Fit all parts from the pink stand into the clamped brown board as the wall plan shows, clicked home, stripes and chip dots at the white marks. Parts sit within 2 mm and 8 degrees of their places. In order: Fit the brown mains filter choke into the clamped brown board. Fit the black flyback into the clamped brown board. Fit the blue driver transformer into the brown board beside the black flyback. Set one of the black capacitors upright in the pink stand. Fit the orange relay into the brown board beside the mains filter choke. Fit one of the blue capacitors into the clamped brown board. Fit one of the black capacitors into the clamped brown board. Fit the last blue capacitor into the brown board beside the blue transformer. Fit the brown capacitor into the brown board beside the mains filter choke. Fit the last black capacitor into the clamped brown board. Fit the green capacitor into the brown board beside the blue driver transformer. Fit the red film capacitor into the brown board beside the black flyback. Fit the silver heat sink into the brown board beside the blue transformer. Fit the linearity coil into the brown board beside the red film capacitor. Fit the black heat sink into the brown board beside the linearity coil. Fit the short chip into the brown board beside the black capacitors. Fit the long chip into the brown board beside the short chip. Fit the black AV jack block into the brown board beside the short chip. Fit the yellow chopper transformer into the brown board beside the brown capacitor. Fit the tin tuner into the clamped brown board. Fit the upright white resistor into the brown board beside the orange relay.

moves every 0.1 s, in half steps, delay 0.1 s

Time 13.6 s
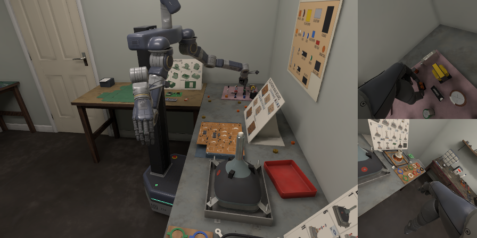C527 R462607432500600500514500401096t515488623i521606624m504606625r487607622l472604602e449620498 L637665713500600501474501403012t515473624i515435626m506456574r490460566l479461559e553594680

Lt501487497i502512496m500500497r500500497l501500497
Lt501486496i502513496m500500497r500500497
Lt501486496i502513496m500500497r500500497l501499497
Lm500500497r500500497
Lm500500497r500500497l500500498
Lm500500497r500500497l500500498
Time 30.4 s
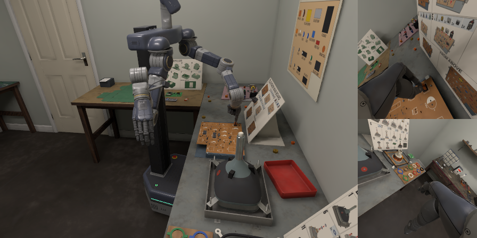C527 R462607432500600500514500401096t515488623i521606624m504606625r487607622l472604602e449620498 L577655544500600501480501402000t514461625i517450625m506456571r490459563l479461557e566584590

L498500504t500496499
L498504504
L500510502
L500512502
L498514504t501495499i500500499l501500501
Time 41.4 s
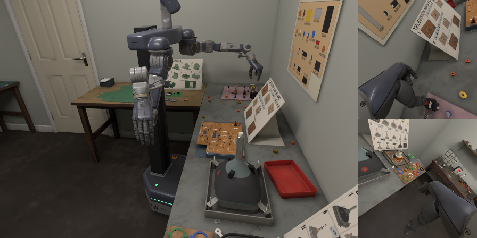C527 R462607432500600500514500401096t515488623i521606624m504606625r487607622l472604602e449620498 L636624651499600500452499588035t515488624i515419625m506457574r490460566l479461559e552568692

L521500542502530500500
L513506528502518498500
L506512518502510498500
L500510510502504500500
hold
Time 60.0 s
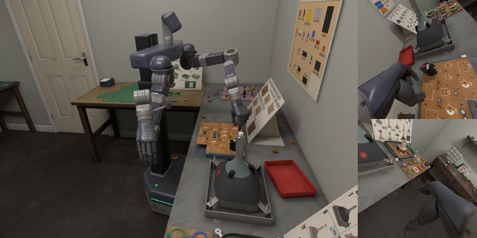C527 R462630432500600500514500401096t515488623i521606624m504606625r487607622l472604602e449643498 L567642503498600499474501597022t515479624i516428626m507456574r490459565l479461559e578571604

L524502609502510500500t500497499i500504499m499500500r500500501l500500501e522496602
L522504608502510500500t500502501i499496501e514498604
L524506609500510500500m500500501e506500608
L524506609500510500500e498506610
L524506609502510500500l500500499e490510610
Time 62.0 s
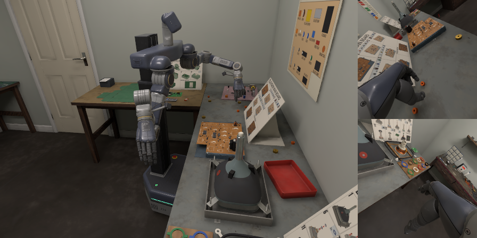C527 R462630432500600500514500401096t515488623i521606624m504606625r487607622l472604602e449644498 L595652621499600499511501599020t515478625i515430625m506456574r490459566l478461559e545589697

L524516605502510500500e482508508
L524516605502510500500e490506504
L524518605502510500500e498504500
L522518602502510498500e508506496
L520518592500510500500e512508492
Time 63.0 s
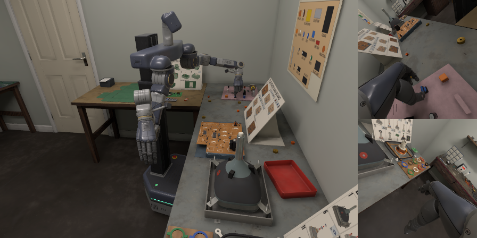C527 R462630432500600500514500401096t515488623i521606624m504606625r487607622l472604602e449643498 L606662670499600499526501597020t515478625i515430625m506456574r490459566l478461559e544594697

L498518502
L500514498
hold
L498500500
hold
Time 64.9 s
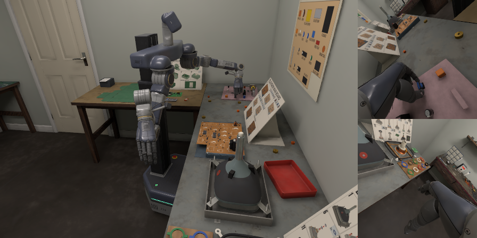C527 R462630432500600500514500401096t515488623i521606624m504606625r487607622l472604602e449643498 L607667671500600500527500596010t515470625i515435626m506456574r490459566l478461559e545596696

Lt500498499i500502499
Lt500493497i501507497m500500499r500500499
R498500500 Lt501487496i502512496m500500497r500500497l501500497
Lt501484495i502514496
Lm500500497r500500497
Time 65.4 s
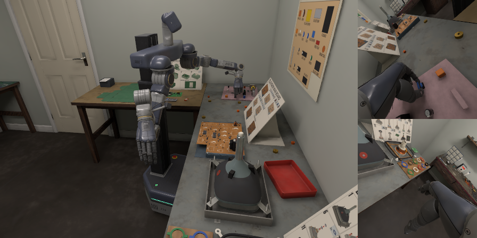C527 R462630432500600500514500401096t515488623i521606624m504606625r487607622l472604602e449643498 L607667671500600500527500596007t515468624i516437625m506456572r490459564l479461558e545596696

Lt501486496m500500497r500500497l501500498
Lm500500497l501500498
Lm500500497r500500497l500500498
Lm500500497r500500497l500500498
hold
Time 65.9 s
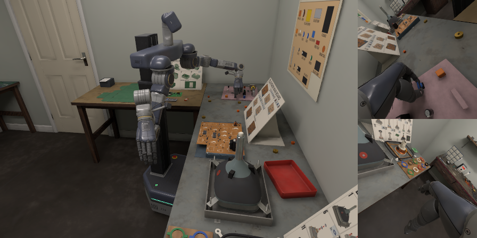C527 R462630432500600500514500401096t515488623i521606624m504606625r487607622l472604602e449643498 L607667671500600500527500596006t515468624i515437625m507456568r490460560l479461554e545596696

Lm500500497r500499497l500499498
hold
hold
L498496500m500499498r499499499l500499499
L498492500
L498484502
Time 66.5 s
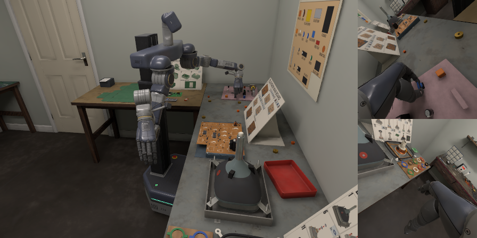C527 R462630432500600500514500401096t515488623i521606624m504606625r487607622l472604602e449643498 L607666671500600500527500596007t515468624i515437625m507456564r490459557l479460552e545596696

L498476500e502482504
L498468500
L498462500
L498470500
L500486500
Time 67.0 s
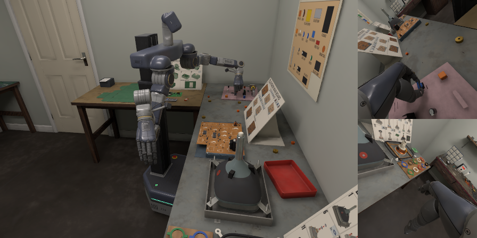C527 R462630432500600500514500401096t515488623i521606624m504606625r487607622l472604602e449643498 L607660671500600500527500596007t515468624i515437625m507455563r490458556l478459551e544592697

hold
hold
L498498500
hold
hold
L492490480
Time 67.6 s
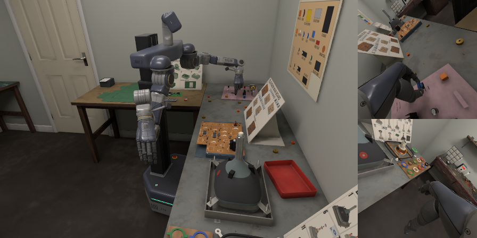C527 R462630432500600500514500401096t515488623i521606624m504606625r487607622l472604602e449643498 L607658671500600500527500596007t515468624i515437625m507455563r490458556l478459551e544591697

L485482458
L477480436e484488510
L472482417e488488508
L468486407500498502500e494492504
L468488403e496496502
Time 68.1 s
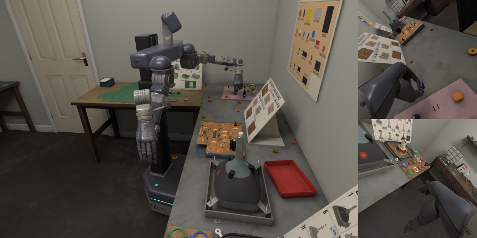C527 R462630432500600500514500401096t515488623i521606624m504606625r487607622l472604602e449644498 L602654655500600500527500596007t515468624i515437625m507455563r490458556l478459551e541590699

L468490401498498500500e504500498
L468490399e512500494
L468492401e516500492
L466494401e526496487
L466494401498498500500e530500483
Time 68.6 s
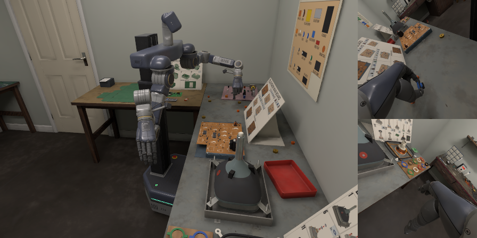C527 R462630432500600500514500401096t515488623i521606624m504606625r487607622l472604602e449643498 L593652627500600500525500597007t515468624i515437625m507455563r490458556l478459551e543589698

L468494401t502486496r500499499l500499499e536500479
L468494401e545492473
L468494401
L468494401498498500500
L466496401e557492449
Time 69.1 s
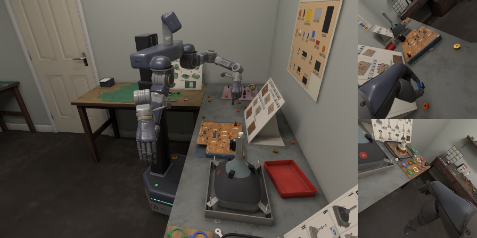C527 R462630432500600500514500401096t515488623i521606624m504606625r487607622l472604602e449643498 L585650599499600500524500597007t516468624i515437625m507455563r490457556l478458550e555587691

L466496401e559486443
L468498401500498500500e561486431
L468498403e558486427
L468498403e554486419
L468498401498498498500e548490415
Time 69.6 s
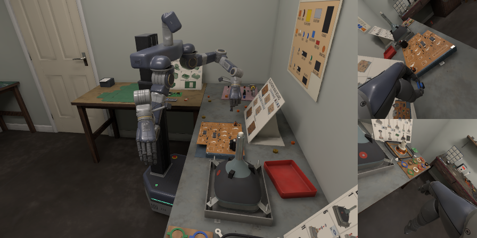C527 R462630432500600500514500401096t515488623i521606624m504606625r487607622l472604602e449643498 L576650571499600500523500597007t516468624i515437625m507455563r490457556l478458550e571584673

L468498401e544488407
L468500403498498500500e536490403
L468502403e528494401
L468502401e520496396
L468502403498498500500e512498398
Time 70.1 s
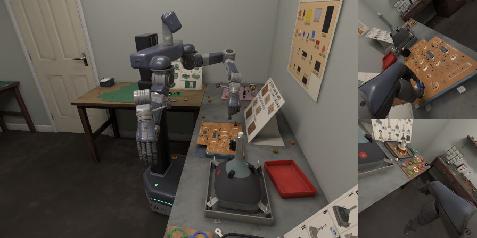C527 R462630432500600500514500401096t515488623i521606624m504606625r487607622l472604602e449643498 L567650543499600500522500598007t516468624i515437625m507455563r490457556l478458550e583580647

L468504403e504502400
L468506403e496506398
L470508407e490510402
L472510411498498498500
L476512425
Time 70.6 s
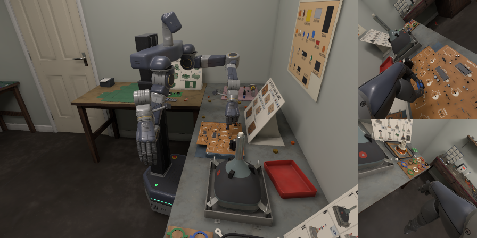C527 R462631432500600500514500401096t515488623i521606624m504606625r487607622l472604602e449644497 L559652516499600500521501598007t516468624i515437625m507455563r490457556l478458550e583581618

L481512444498498500500
L487514462
L491514474e487512468
L494516488e492508484
L498516498e496508492
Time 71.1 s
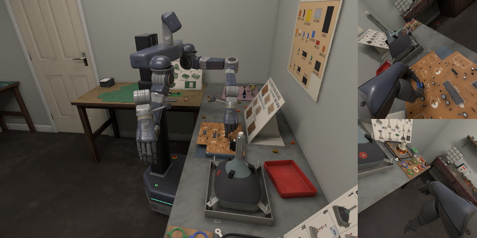C527 R462630432500600500514500401096t515488623i521606624m504606625r487607622l472604602e449643498 L554656503499600499520501598007t516468624i515437625m507455563r490457556l478458550e578586603

L500514502
L500510502
hold
hold
hold
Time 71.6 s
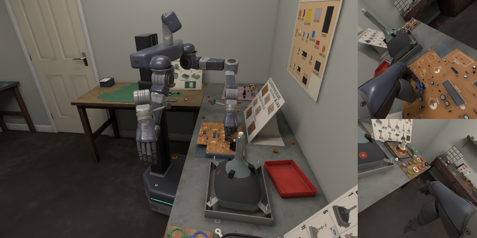C527 R462631432500600500514500401096t515488623i521606624m504606625r487607622l472604602e449643498 L554660503499600499520501598007t516468624i515437625m507455563r490457556l478458550e578587602

hold
hold
L498498504
hold
L500498504
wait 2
L498498502500502500500
L498500502500504498500
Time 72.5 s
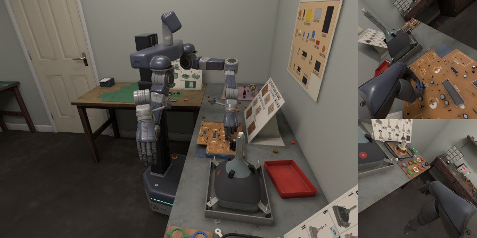C527 R462631432500600500514500401096t515488623i521606624m504606625r487607622l472604602e449643498 L554660503499600499520501598007t516468624i515437625m507455563r490457556l478458550e578587602

hold
L500502504
L500502504
L498504502
L498504502
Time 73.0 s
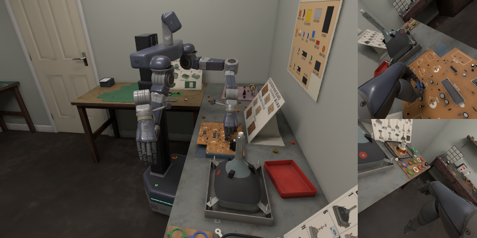C527 R462631432500600500514500401096t515488623i521606624m504606625r487607622l472604602e449643498 L555660503500600499521501598007t516468624i515437625m507455563r490457556l478458550e578588602

L498504502
hold
hold
hold
L498502502t502477491i504524490m500500501r500500501l501501501
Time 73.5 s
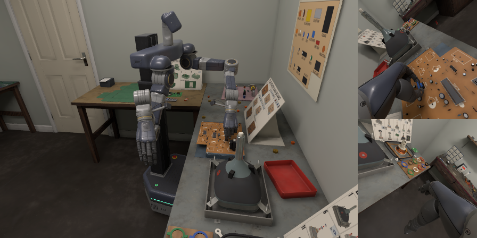C527 R462631432500600500514500401096t515488623i521606624m504606625r487607622l472604602e449643498 L554661503500600499521501598007t516468624i515437625m507455563r490457556l478458550e578588602

L498506502t504465483i507535482
L498510502t505462481i508537480
L498514502i508537480
L498516502m500500499r500499499l500499500
L498520504
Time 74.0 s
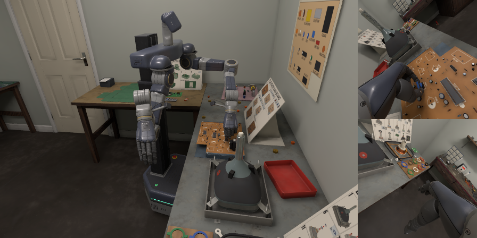C527 R462630432500600500514500401096t515488623i521606624m504606625r487607622l472604602e449643498 L554662503500600498521502598005t516467624i515438625m507455564r490457557l478459551e577589602

hold
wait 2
L498516502
L498508502
L498500504
L498500504
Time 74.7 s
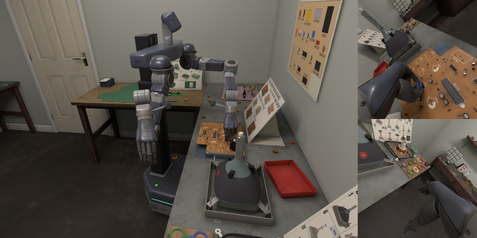C527 R462630432500600500514500401096t515488623i521606624m504606625r487607622l472604602e449643498 L555662503500600498521502598006t516468624i515439625m507455563r490457556l478458551e577590602

hold
L498500504
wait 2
L498498502
L498494502e500490498
hold
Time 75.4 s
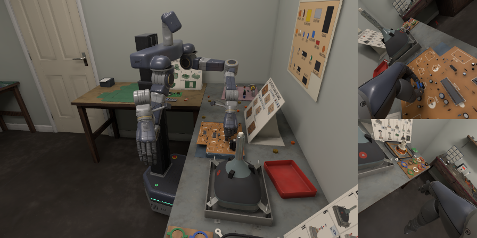C527 R462630432500600500514500401096t515488623i521606624m504606625r487607622l472604602e449643498 L555662503500600499521501598006t516467624i515438625m507455563r490457556l478458551e578590602

hold
hold
Lt502479493i504520493
Lt500501500i500501500
Lt500502500i499499500
Lt500502500i499498500
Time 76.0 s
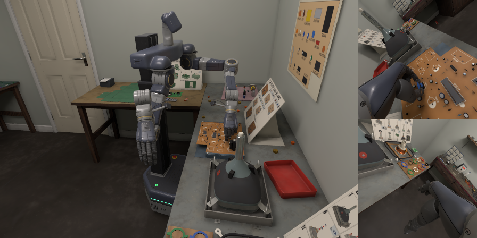C527 R462630432500600500514500401096t515488623i521606624m504606625r487607622l472604602e449643498 L555662503500600499521501598008t516469625i516437626m507455563r490457556l478458551e578588602

Lt500503499i500497499
Lt500508500i500493500m500500502r500501502l500501501
Lt500506500m500503504r500502505l501502505
Li500497500m500500506r500501504l500501503
Lm500500506r500503504l501502503
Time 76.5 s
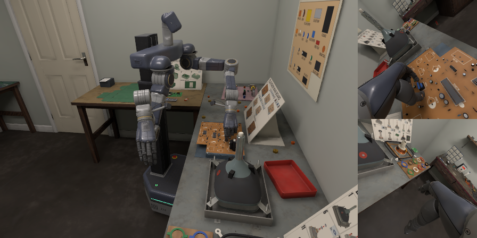C527 R462630432500600500514500401096t515488623i521606624m504606625r487607622l472604602e449643498 L554661503500600499521501598018t515477624i515430625m507457566r490458559l478460554e578588602

Lm499500506r500502504l501502503
L500488504m499500505
L500470504t500499500m500500503r500500502l500500502
L506458516m500500502r500500502
L519456542500498500500l500500501
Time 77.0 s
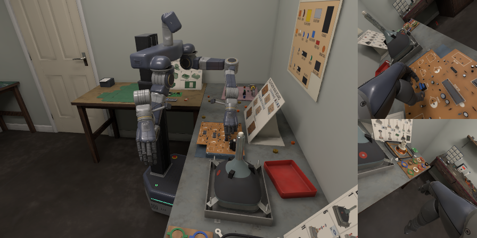C527 R462631432500600500514500401096t515488623i521606624m504606625r487607622l472604602e449643498 L555657503500600499521501598018t515477624i515430625m506456573r490460564l479461558e578587602

Re500500500 L535462567l500500501e523474568
L544474585500496500500r500499501l500500501e524476585
L548484593500494500500e518484596
L548490595502492502500e512494598
L548492597502492502500e504494598
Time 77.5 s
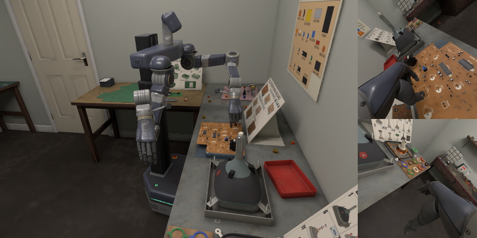C527 R462630432500600500514500401096t515488623i521606624m504606625r487607622l472604602e449643498 L566650524500600498517502598018t515476624i515430625m506457574r490460566l478461559e584580622

L548496597500492500500e498498600
Re500502496 L546498597500492500500e490500596
L544498597502490500500e484502594
Re498502496 L546498597502490500500e476504592
L544498597502490500500e470506587
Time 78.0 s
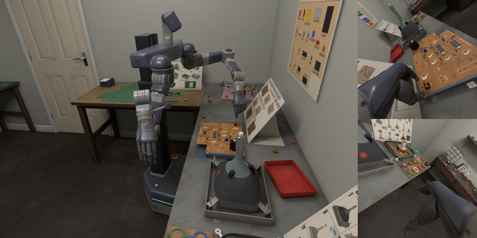C527 R462630432500600500514500401096t515488623i521606624m504606625r487607622l472604602e449643498 L579649551500600499508501600018t515476624i515430625m506457574r490460566l478461559e582580650

L542500599502490500500e464508587
L542500599500488500500e458506583
L540502599500488500500e454508575
L538502601502488500500e448512573
L536502601502488502500e447508567
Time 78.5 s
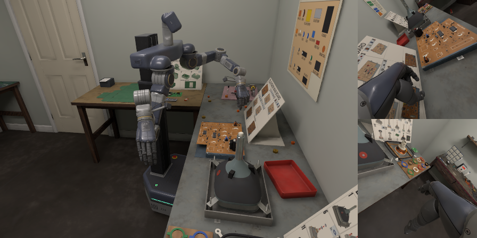C527 R462630432500600500514500401096t515488623i521606624m504606625r487607622l472604602e449643498 L591649578500600499498501600018t515476624i515430625m506457574r490460566l478461559e571581674

L532504601500488502500e445510559
L530502603500488500500e439510559
L530502603502488500500e441506551
L528502603502486500500e441506545
L524502603500486500500e443510537
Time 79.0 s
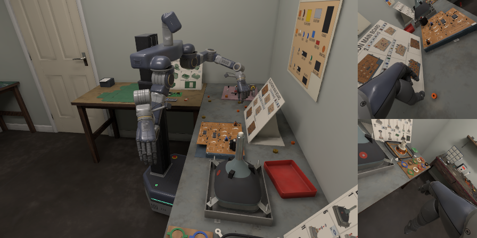C527 R462630432500600500514500401096t515488623i521606624m504606625r487607622l472604602e449644498 L600650606500600499486501599018t515476624i515430625m506457574r490460566l478461559e554584691

L522504604500486500500e443510533
L518504604502484500500e443510529
L514504606502484500500e445506525
L514504606500484500500e450504521
L512504604500484500500e454504517
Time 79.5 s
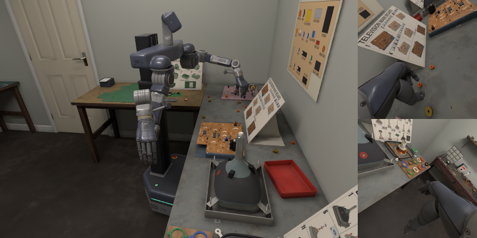C527 R462630432500600500514500401096t515488623i521606624m504606625r487607622l472604602e449643498 L605651635500600499471501596018t515476624i515430625m506457574r490460566l478461559e538587701

L508504604502482500500e458506513
L506504606502480500500e458506511
L504506606500480500500e462506509
L502506606500478500500e466504507
L502506606502478500500e472504505
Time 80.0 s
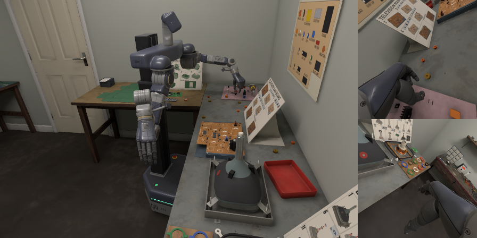C527 R462630432500600500514500401096t515488623i521606624m504606625r487607622l472604602e449643498 L608653665500600499454501589018t515476624i515430625m506457574r490460566l478461559e525589704

L500506606502476500500e478506504
L498506606500474500500e478504504
L498508606500472500500e482504502
L498508606502470500500e486508500
L496508606502468500500e490508500
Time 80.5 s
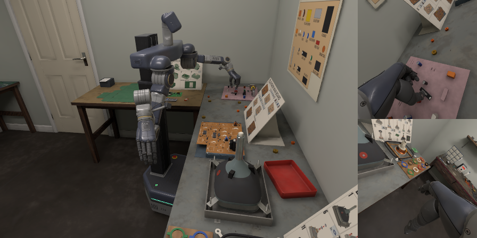C527 R462630432500600500514500401096t515488623i521606624m504606625r487607622l472604602e449643498 L608655694500600499433501575018t515476624i515430625m506457574r490460566l478461559e519591705

L494512606502466500500e494508500
L496512604502464500500e502506500
L496514604502462500500e504502498
L496514596500462500500
L494516584500464500500
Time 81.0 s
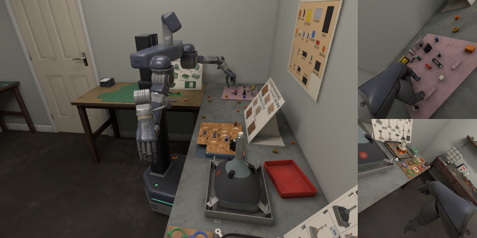C527 R462630432500600500514500401096t515488623i521606624m504606625r487607622l472604602e449643498 L607659724500600500412500548018t515476624i515430625m506457574r490460566l478461559e518592705

L495516568502470500500
L497516550502478500500
L499516530502486498500
L498518512502492498500
L498518502
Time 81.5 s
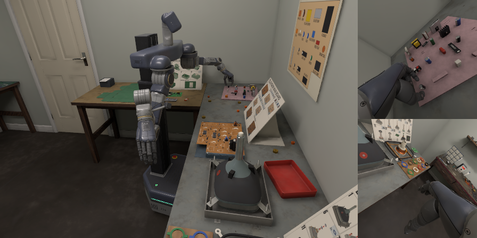C527 R462630432500600500514500401096t515488623i521606624m504606625r487607622l472604602e449643498 L606663738500600500404500527018t515476624i515430625m506457574r490460566l478461559e522596704

L498514500
L498508500
hold
L500500498
hold
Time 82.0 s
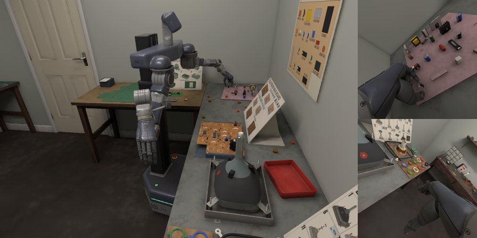C527 R462630432500600500514500401096t515488623i521606624m504606625r487607622l472604602e449643498 L606666738500600500404500526018t515476624i515430625m506457574r490460566l478461559e522598704

hold
L498498500
hold
hold
hold
L500498498
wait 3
Lt500495500i500504500
hold
hold
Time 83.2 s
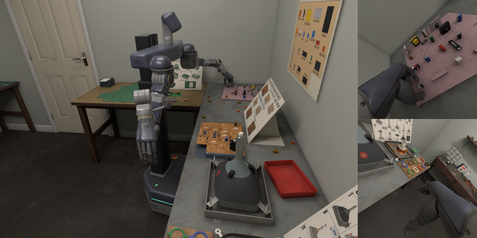C527 R462630432500600500514500401096t515488623i521606624m504606625r487607622l472604602e449643498 L606666738500600500404500527016t516475624i515430625m506457574r490460566l478461559e522598704

Lt500496500i500504500
Lt499496500
Li500504500
Lt500496500i500504500
Lt500496500i500504500
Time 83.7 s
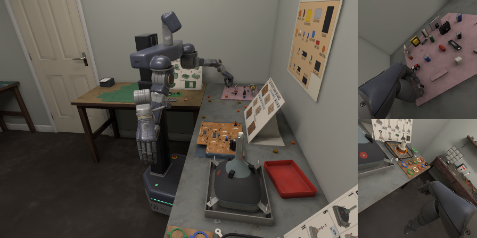C527 R462630432500600500514500401096t515488623i521606624m504606625r487607622l472604602e449643498 L606666738500600500404500527007t515468624i516436625m506457574r490460566l478461559e522598704

Lt500496500i500504500
Lt500496500i500505500
Lt500497499i500503499
Lt501493497i501507497m500500498r500500498l501499498
Lt501489496i502510496m500500497r500500497
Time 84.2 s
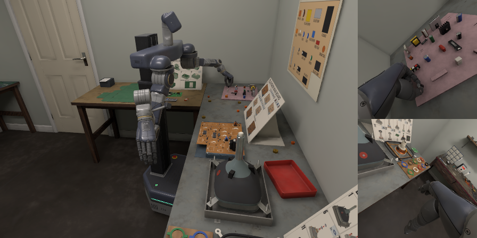C527 R462630432500600500514500401096t515488623i521606624m504606625r487607622l472604602e449643498 L606666738500600500404500527002t515465625i515440626m506457574r490460566l478461559e522598704

Lt501489496m500500497l501499497
Lt501489497i502510497m500500497r500500497
Lm500500497r500500497l500500498
Li501511496m500500497r500500497l500500498
Lt501489496m500500497r500500497l500500498
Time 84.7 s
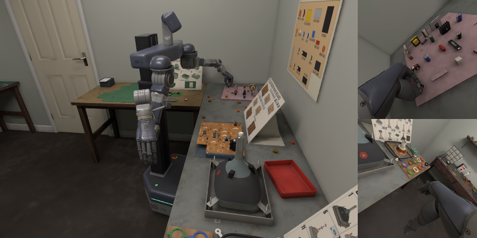C527 R462630432500600500514500401096t515488623i521606624m504606625r487607622l472604602e449643498 L606666738500600500404500527001t515464624i516440625m506456570r490460562l479460556e522598704

Lm500500497l500499498
Lt501488496m500500497r500499497l500499498
Lm500500497l500499498
hold
Lm500499498r499499498l500499499
